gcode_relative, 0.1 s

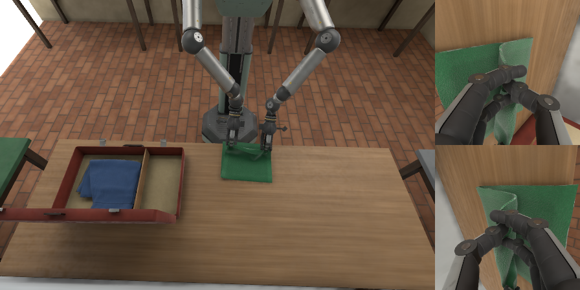R 647 -24 75, 70 -6 -71, -71 6 -70, 0, tips 0 -7 144, 23 -13 138, 0 10 148, -23 -5 143. L 669 164 76, 70 -6 -71, 71 -6 70, 0, tips 0 2 141, 23 15 138, 0 -15 148, -23 9 141. Base. Camera 1273 -83 1100, -51 -1 -86, -4 100 1

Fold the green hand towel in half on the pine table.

T1 G91 G1 X-5.5 Y0.0 Z-9.2 A-0.1 B0.2 C-0.3 S0.0
T2 G91 G1 X-5.1 Y0.4 Z-9.2
